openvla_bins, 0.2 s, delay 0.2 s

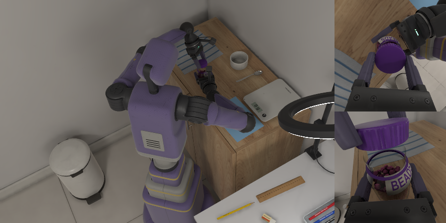R 170 -185 1854, -20 -67 71, 97 -26 3, 58. L 158 -230 1794, 40 75 53, -47 66 -58, 50. Camera 1463, -13 -59 -80

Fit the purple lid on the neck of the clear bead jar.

128 128 128 128 128 128 181 128 130 131 128 128 128 149
